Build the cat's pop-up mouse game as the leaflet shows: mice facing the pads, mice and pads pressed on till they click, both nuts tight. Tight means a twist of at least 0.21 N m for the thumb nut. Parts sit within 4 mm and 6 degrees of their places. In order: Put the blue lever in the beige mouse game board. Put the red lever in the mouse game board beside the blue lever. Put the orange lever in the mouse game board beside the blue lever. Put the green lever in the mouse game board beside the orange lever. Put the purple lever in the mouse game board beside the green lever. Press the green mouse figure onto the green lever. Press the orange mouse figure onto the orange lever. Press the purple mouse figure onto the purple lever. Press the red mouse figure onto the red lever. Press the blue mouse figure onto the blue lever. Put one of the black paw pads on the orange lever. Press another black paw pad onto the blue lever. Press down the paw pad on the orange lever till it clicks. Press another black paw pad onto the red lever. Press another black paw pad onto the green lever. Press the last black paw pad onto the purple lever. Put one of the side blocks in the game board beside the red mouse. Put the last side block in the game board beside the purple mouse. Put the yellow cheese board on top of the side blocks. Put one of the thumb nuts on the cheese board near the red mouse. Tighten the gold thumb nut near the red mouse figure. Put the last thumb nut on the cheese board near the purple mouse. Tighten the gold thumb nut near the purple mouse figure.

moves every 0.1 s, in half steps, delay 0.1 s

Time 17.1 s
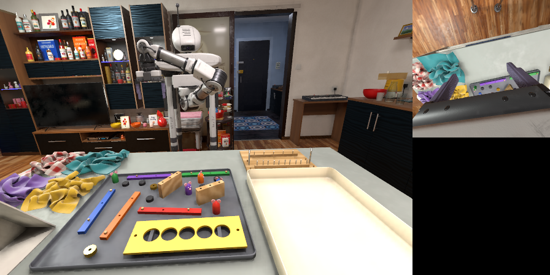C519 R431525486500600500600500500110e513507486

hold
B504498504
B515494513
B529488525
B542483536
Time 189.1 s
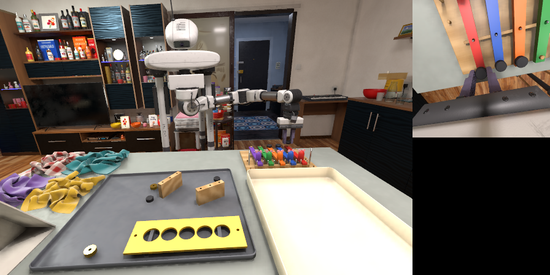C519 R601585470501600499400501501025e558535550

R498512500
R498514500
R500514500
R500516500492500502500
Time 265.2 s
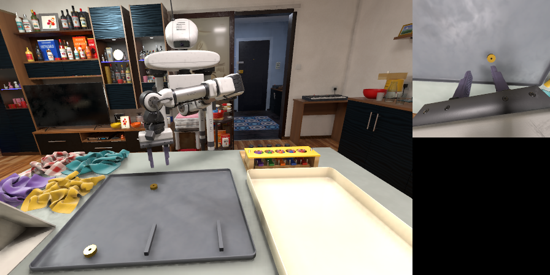C519 R452576401500600500407500464043e528512455

R466534492498460502500
R484528497498470502500
R494518498500480500500
R500508498500490500500
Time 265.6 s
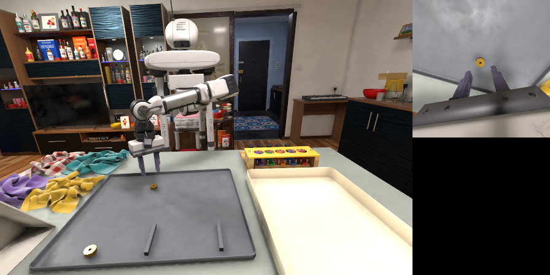C519 R446582399500600499420499440043e521513450

R500502500
hold
hold
hold
R502516500500496500500
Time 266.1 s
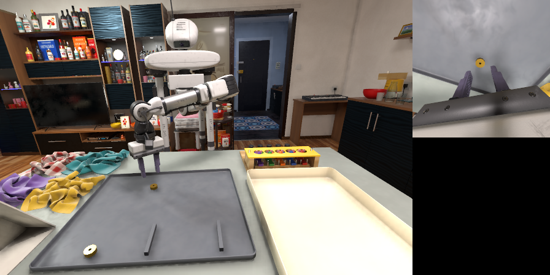C519 R446583399499600499421499438043e521513449

R504532500500494500500
R504538502500492500500
R502538502500494500500
R500538500500496500500
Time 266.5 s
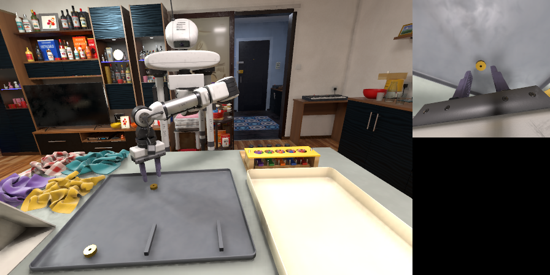C519 R446588399500600499424499435043e522515449

R500538500
R500530500
R500522502
hold
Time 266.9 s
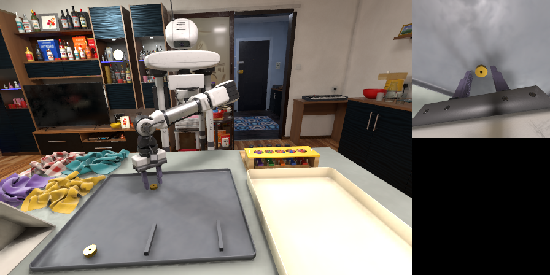C519 R447596399500600499425499434043e521519447

hold
R500500498
hold
hold
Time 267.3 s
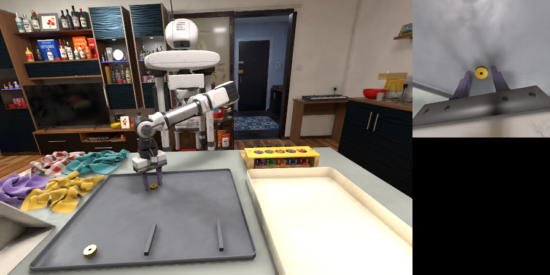C519 R446597399500600499425499434043e521519447

hold
R500500500500500500460
R500500500500500500460
R500500500500500500460
hold
R500500500500500500467
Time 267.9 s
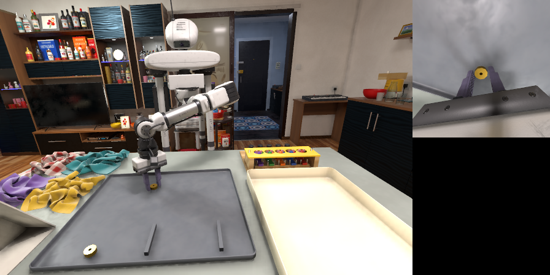C519 R446597399500600499425499434027e521519447

hold
R500492500
R500480500
R500460500
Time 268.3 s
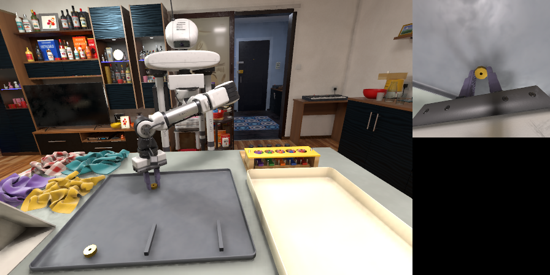C519 R446596399500600499425499434026e521519447

R500438500
R512418501500496500500e509470519
R530406506500488500500e527486526
R561420511500476500500e548488541
